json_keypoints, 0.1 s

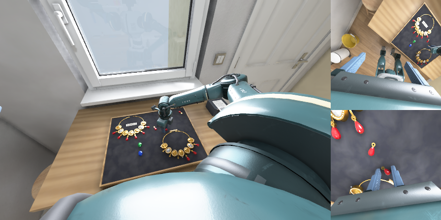R 420 -317 833, 1 -1 -100, 42 -91 1, 29. L 389 150 1276, 0 0 -100, 0 -100 0, 110. Base. Head -39 44. Camera 93 -52 1402, 56 -46 -69, -63 -77 0
{"right": {"points": [418.7, -316.3, 952.5, 409.3, -294.8, 832.3, 429.9, -339.2, 832.7]}, "left": {"points": [388.5, 150.3, 1396.3, 388.7, 85.3, 1276.3, 388.6, 215.3, 1276.3]}, "base": [0.0, 0.0, 0.000], "head": [-0.687, 0.767]}

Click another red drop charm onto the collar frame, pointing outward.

{"right": {"points": [418.7, -316.1, 952.6, 409.4, -294.6, 832.4, 430.0, -339.0, 832.8]}, "base": [0.2, 0.0, 0.000], "head": [-0.685, 0.766]}
